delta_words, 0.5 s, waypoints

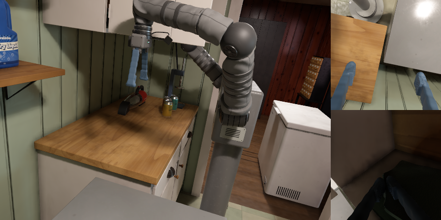R -264 -52 1187, -78 42 -46, -51 0 86, 5. L -77 183 849, 0 100 0, -23 0 -97, 124. Camera 579, 4 32 95, 99 -14 0

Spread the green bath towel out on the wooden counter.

R right 61 down 20 near 14 tipaway 4 ccw 1 tipright 2 open 2
